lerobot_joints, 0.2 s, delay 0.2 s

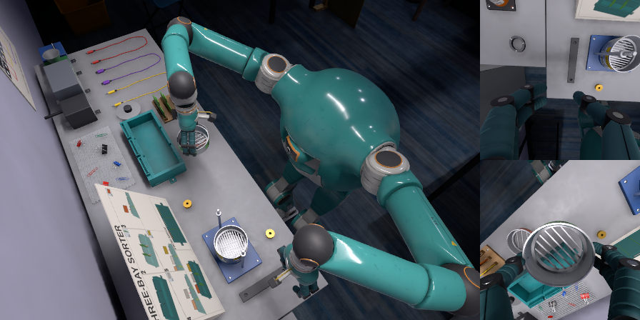R joints 118 84 -65 121 112 -99 16, 414 -228 193, 0 -1 -100, 64 77 -1, 94, tips 0 -58 146, 12 53 147, -12 53 147. L joints 119 90 -66 113 -68 102 -42, 441 283 218, 0 0 -100, -9 -100 0, 40, tips 0 29 146, 12 -28 147, -12 -28 147. Torso joints 381. Base. Camera 648 342 1007, -32 -43 -84, -81 59 0
{"right_j1.pos": 118.5, "right_j2.pos": 84.3, "right_j3.pos": -65.5, "right_j4.pos": 121.1, "right_j5.pos": 112.3, "right_j6.pos": -98.9, "right_j7.pos": 16.4, "right_grip.pos": 75, "right_thumb_x.pos": 0.0, "right_thumb_y.pos": -58.2, "right_thumb_z.pos": 145.7, "right_index_x.pos": 11.5, "right_index_y.pos": 53.3, "right_index_z.pos": 146.6, "right_middle_x.pos": -11.5, "right_middle_y.pos": 53.1, "right_middle_z.pos": 146.6, "left_j1.pos": 119.3, "left_j2.pos": 89.7, "left_j3.pos": -66.2, "left_j4.pos": 112.7, "left_j5.pos": -68.0, "left_j6.pos": 102.3, "left_j7.pos": -41.5, "left_grip.pos": 32, "left_thumb_x.pos": 0.0, "left_thumb_y.pos": 29.1, "left_thumb_z.pos": 145.6, "left_index_x.pos": 11.5, "left_index_y.pos": -27.9, "left_index_z.pos": 146.6, "left_middle_x.pos": -11.5, "left_middle_y.pos": -27.9, "left_middle_z.pos": 146.6, "t1.pos": 380.7, "forward.pos": 0.0, "left.pos": 0.0, "turn_left.pos": 0.0}

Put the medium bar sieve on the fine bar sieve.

{"right_j1.pos": 125.3, "right_j2.pos": 65.3, "right_j3.pos": -67.8, "right_j4.pos": 110.6, "right_j5.pos": 111.6, "right_j6.pos": -100.2, "right_j7.pos": 30.5, "right_grip.pos": 63, "right_thumb_x.pos": 0.0, "right_thumb_y.pos": -43.0, "right_thumb_z.pos": 146.4, "right_index_x.pos": 11.5, "right_index_y.pos": 41.3, "right_index_z.pos": 146.8, "right_middle_x.pos": -11.5, "right_middle_y.pos": 41.2, "right_middle_z.pos": 146.8, "left_j1.pos": 119.4, "left_j2.pos": 89.7, "left_j3.pos": -66.1, "left_j4.pos": 112.7, "left_j5.pos": -67.9, "left_j6.pos": 102.4, "left_j7.pos": -41.5, "left_grip.pos": 32, "left_thumb_x.pos": 0.0, "left_thumb_y.pos": 29.3, "left_thumb_z.pos": 145.4, "left_index_x.pos": 11.5, "left_index_y.pos": -28.1, "left_index_z.pos": 146.3, "left_middle_x.pos": -11.5, "left_middle_y.pos": -28.1, "left_middle_z.pos": 146.3, "t1.pos": 380.2, "forward.pos": -0.1, "left.pos": -0.1, "turn_left.pos": 0.0}
